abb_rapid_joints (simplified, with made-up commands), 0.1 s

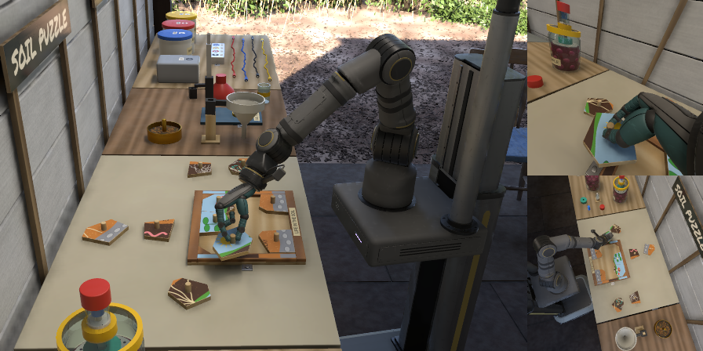R joints -55 20 -44 119 94 23 -55, 503 191 939, 1 50 -87, 100 -2 0, 1, tips 13 30 104, 13 50 105, 6 38 53. Torso joints 522. Base. Camera 693 1216 1630, -21 -86 -46, -97 22 3
MoveAbsJ [-55.1,19.7,-44.1,119.4,94.5,23.4,-54.6], v10, fine, tool0;
g_MoveTo 1.5;
Set_thumb [13.1,29.8,104.0];
Set_index [13.5,50.0,104.9];
Set_middle [5.7,37.8,52.8];
Set_torso [521.7];
Set_base [0.0,0.0,0.0];

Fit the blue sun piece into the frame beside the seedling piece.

MoveAbsJ [-39.5,30.0,-43.5,108.0,86.2,53.6,-64.6], v800, fine, tool0;
g_MoveTo 0.0;
Set_thumb [14.0,36.8,101.8];
Set_index [14.5,43.1,102.6];
Set_middle [5.7,37.3,53.4];
